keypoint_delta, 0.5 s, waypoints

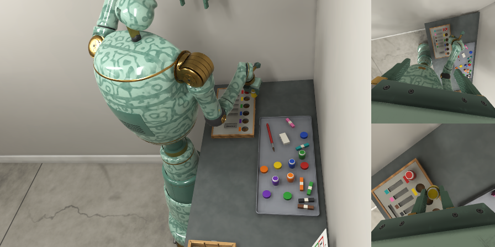R 61 1293 1365, 15 95 28, 87 0 -49, 30. L -138 752 1385, 0 100 0, 84 0 -54, 110. Base. Camera 1390, -17 72 68, 97 23 0

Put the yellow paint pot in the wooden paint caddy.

R466511531500500496487500511 L500500500 B500500500
